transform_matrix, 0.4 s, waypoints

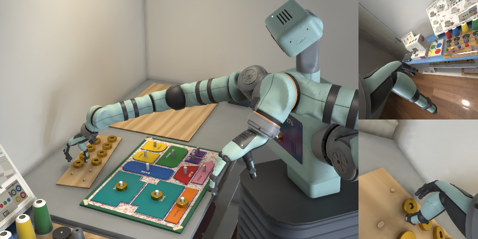R 656 -495 37, 0 0 -100, 87 -50 0, 50, tips 12 8 104, 20 70 105, 6 71 105. L 410 291 393, -1 0 -100, -98 -18 0, 81, tips 13 10 103, 18 -89 104, 3 -90 105. Base. Camera 744 933 885, -29 -85 -44, -95 32 0
right matrix: 0.499 0.867 -0.001 0.656 0.867 -0.499 -0.001 -0.495 -0.002 -0.001 -1.000 0.037; gripper: 0.050; thumb: 0.012 0.008 0.104; index: 0.020 0.070 0.105; middle: 0.006 0.071 0.105
left matrix: 0.178 -0.984 -0.005 0.410 -0.984 -0.178 0.004 0.291 -0.005 0.004 -1.000 0.393; gripper: 0.081; thumb: 0.013 0.010 0.103; index: 0.018 -0.089 0.104; middle: 0.003 -0.090 0.105
base: 0.000 0.000 0.000

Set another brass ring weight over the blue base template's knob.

right matrix: 0.499 0.867 -0.001 0.656 0.867 -0.499 0.004 -0.495 0.003 -0.003 -1.000 0.021; gripper: 0.035; thumb: 0.012 0.015 0.104; index: 0.020 0.062 0.105; middle: 0.006 0.062 0.105
left matrix: 0.178 -0.984 -0.005 0.410 -0.984 -0.178 0.003 0.291 -0.004 0.005 -1.000 0.393
